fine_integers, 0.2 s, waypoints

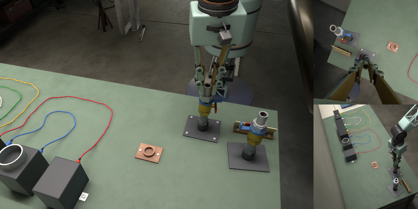R 844 -3 202, 0 0 -100, 29 -96 0, 21. Base. Camera 1398 53 680, -65 -26 -71, -32 95 -6
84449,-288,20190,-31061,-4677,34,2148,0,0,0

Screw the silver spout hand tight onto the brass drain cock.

84449,-288,20190,-31287,-2772,34,4877,4,-2,0
